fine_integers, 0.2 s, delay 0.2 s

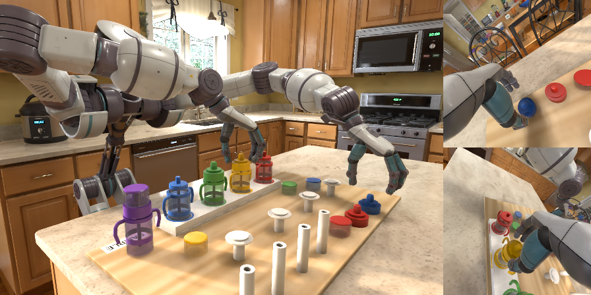R 653 52 148, 1 -1 -100, 57 82 0, 60, tips 21 18 153, 33 98 154, 9 99 154. L 997 218 96, 0 0 -100, -100 0 0, 80, tips 21 -8 153, 33 -108 154, 9 -109 154. Base. Camera 1218 -667 373, -65 73 -21, 74 67 0
65273,5231,14789,9325,29851,-30,6001,2114,1797,15324,3345,9818,15442,854,9858,15425,99656,21813,9573,22154,-22259,58,8008,2143,-793,15305,3334,-10821,15435,864,-10861,15389,0,0,0

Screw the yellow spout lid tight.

65402,5187,14722,1325,31324,3,5978,2097,1808,15325,3346,9833,15441,854,9920,15424,99657,21818,9531,22148,-22255,43,8010,2146,-779,15304,3333,-10841,15434,857,-10918,15390,3,-17,-1
